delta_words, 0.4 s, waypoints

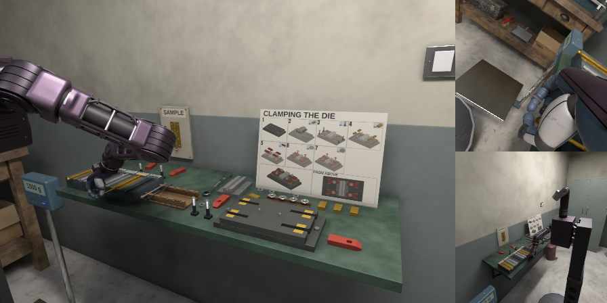R -483 428 911, -10 98 -17, -87 0 49, 0, tips 15 31 91, 16 48 92, 5 36 62, -8 34 55, -18 33 50. Base. Camera 469, -1 29 96, 100 5 0

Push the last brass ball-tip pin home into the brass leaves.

R right 8 down 5 away 15 tipaway 0t500500500i500500500m500500499r500500499l500500500 B500500500
